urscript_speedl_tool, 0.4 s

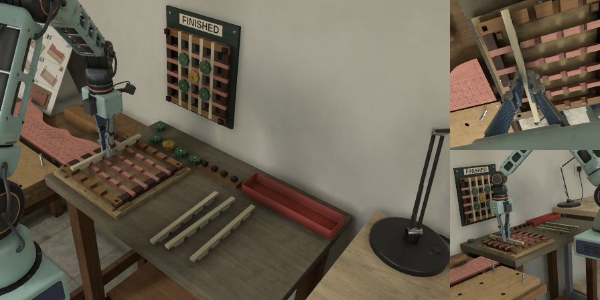R -296 668 1007, 0 100 0, 78 0 -63, 11. Base. Camera 725, 3 55 84, 100 -5 0

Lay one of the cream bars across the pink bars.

speedl(in_tool([-0.001, 0.001, 0.023, 0.00, 0.00, 0.00]), a=5)
rq_move(244)
set_base([0.000, 0.000, 0.000])
